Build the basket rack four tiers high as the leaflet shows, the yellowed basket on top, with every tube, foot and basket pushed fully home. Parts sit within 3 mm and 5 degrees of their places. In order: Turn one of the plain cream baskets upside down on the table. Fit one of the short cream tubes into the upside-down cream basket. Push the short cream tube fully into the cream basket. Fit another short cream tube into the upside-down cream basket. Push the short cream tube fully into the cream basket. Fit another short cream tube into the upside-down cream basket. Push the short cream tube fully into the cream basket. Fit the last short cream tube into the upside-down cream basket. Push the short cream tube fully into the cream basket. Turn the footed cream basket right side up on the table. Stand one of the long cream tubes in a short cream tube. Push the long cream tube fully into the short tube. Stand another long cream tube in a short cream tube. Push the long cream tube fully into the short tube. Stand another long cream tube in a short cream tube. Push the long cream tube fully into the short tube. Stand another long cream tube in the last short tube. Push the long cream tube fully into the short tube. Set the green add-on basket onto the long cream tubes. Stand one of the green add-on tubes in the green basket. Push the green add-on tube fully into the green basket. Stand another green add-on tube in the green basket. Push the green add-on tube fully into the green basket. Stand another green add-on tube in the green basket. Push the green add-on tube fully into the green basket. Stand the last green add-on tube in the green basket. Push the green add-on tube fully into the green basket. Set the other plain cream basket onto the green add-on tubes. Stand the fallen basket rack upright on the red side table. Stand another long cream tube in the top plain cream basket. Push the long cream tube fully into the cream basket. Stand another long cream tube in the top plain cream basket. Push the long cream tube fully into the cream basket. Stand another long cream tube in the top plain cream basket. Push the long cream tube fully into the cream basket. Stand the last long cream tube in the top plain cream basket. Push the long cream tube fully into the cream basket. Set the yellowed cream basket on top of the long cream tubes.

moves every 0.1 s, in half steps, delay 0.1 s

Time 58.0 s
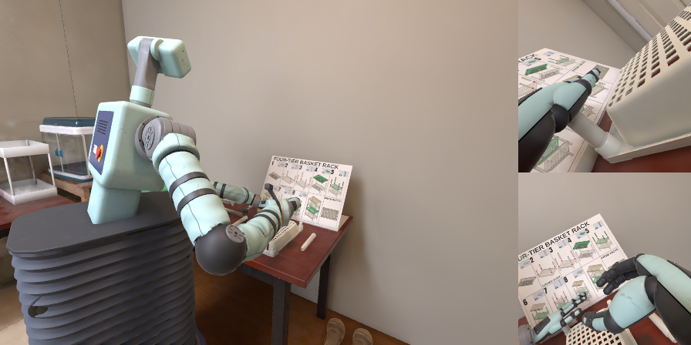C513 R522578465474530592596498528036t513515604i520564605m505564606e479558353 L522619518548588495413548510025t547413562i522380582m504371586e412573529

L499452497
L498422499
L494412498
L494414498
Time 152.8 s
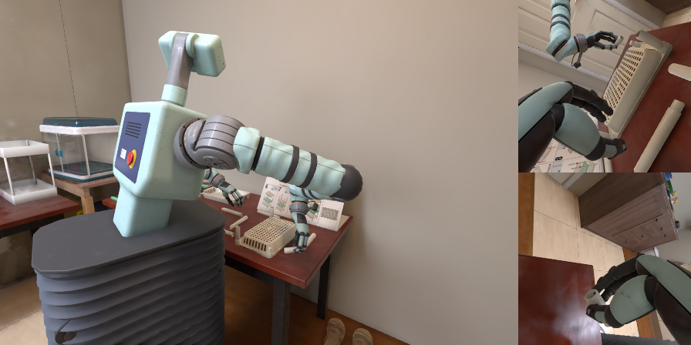C513 R530608437475597497511500401012t513525604i521549605m505550605e547539395 L475599512542590506428529563034t513484604i520437606m505437606e375544548

R498498499
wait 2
R487496501500508500500
R474496505499518502500
R460494507501526503500
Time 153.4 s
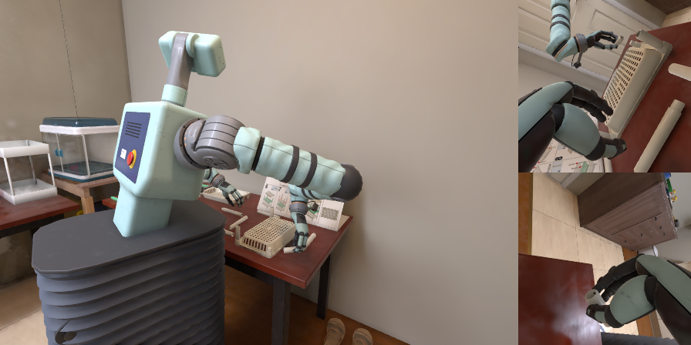C513 R528608437474597498507500400012t513525604i521549605m505550605e547539396 L475599512542590506428529563034t513484604i520437606m505437606e375544548

R450494510501534503500
R449494509499538502500
R449492509498538504500
R449492509498536506500
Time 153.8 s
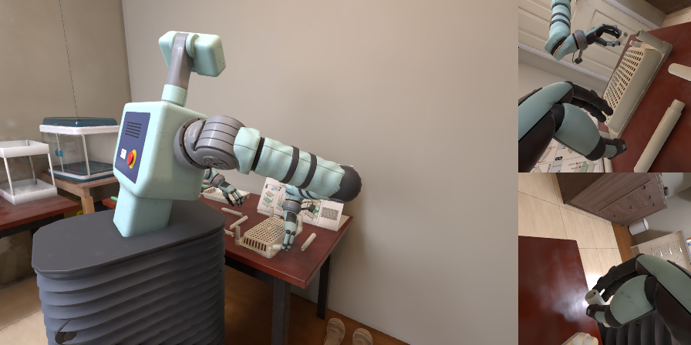C513 R519607439474596504485499401012t513525604i521549605m505550605e547540396 L475599512542590506428529563034t513484604i520437606m505437606e375544548

R450492510496536505500
R453492509496538505500
R455492510496538505500e493520491
R457492510494536504500
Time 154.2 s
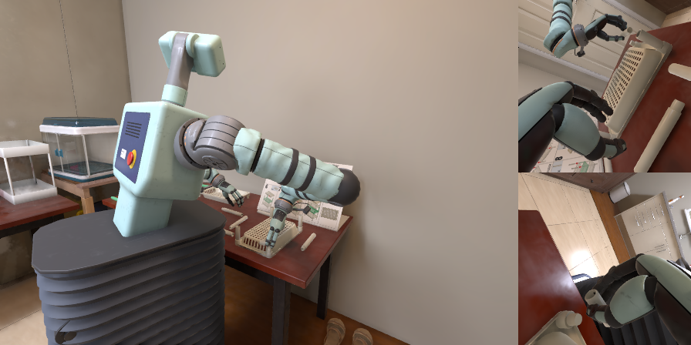C513 R508606442472596509457496410012t513525604i521549605m505550605e546542395 L475599512542590506428529563034t513484604i520437606m505437606e375544548

R457492510494536504500
R459490509493536506500
R461488510493536506500
R460488512492536508500
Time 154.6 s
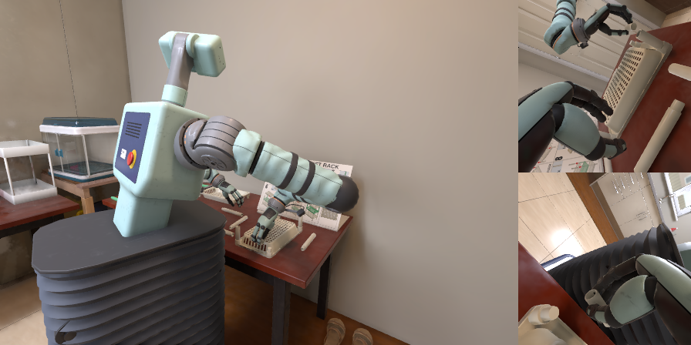C513 R498604445472595511434490425012t513525604i521549605m505550605e545545393 L475599512542590506428529563034t513484604i520437606m505437606e375544548

R460488512491536507500
R465488511491534507500
R467488512491534507500
R468488510490534509500
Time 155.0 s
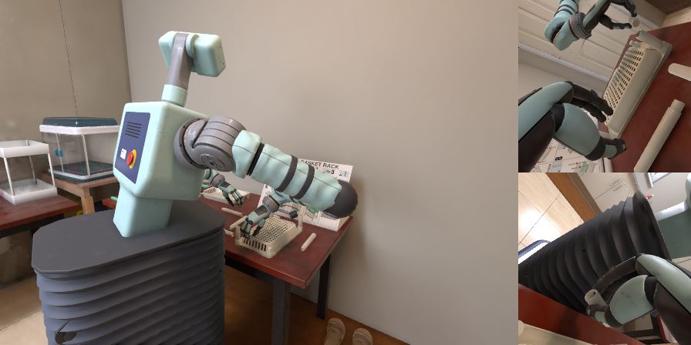C513 R490602448471595512417482447012t513525604i521549605m505550605e544548391 L475599512542590506428529563034t513484604i520437606m505437606e375544548

R469488511490534509500
R471486514488534508500
R473486513487534510500
R473486513487534510500
